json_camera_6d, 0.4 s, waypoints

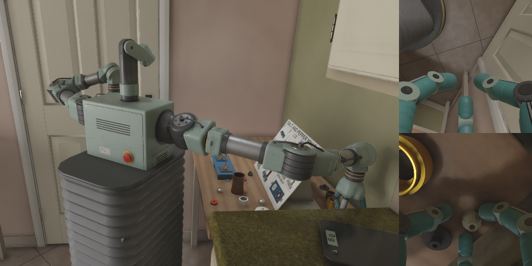R 518 296 1002, -4 95 32, 26 32 -91, 35, tips 0 -26 147, 22 13 147, -22 13 146. L -423 -66 1426, -4 94 33, -89 -18 41, 23, tips 0 20 147, 17 -10 147, -17 -10 147. Base. Camera 605, 4 -94 -33
{"right": {"position": [0.518, 0.296, 1.002], "rotation": [0.964, -0.046, 0.260, 0.261, 0.324, -0.910], "gripper": 0.035, "thumb": [0.000, -0.026, 0.147], "index": [0.022, 0.013, 0.147], "middle": [-0.022, 0.013, 0.146]}, "left": {"position": [-0.423, -0.066, 1.426], "rotation": [-0.450, 0.273, -0.850, -0.892, -0.181, 0.414], "gripper": 0.023, "thumb": [0.000, 0.020, 0.147], "index": [0.017, -0.010, 0.147], "middle": [-0.017, -0.010, 0.147]}, "base": [0.000, 0.000, 0.000]}

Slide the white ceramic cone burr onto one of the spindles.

{"right": {"position": [0.518, 0.304, 1.005], "rotation": [0.962, -0.049, 0.270, 0.271, 0.327, -0.905], "gripper": 0.035, "thumb": [0.000, -0.026, 0.147], "index": [0.022, 0.013, 0.146], "middle": [-0.022, 0.013, 0.146]}, "left": {"position": [-0.424, -0.066, 1.427], "rotation": [-0.450, 0.274, -0.850, -0.892, -0.180, 0.414], "gripper": 0.025, "thumb": [0.000, 0.020, 0.146], "index": [0.018, -0.010, 0.147], "middle": [-0.017, -0.010, 0.147]}, "base": [0.000, 0.000, 0.000]}
